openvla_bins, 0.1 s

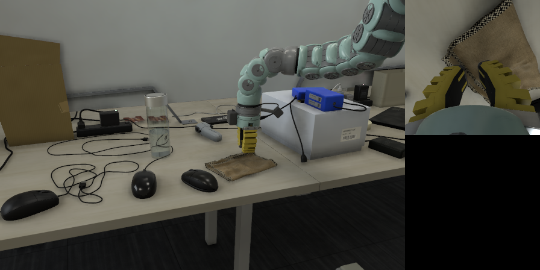R 126 31 1048, -1 94 34, 15 34 -93, 18. Camera 437, 0 -94 -35

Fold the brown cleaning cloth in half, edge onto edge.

128 128 128 128 128 128 47
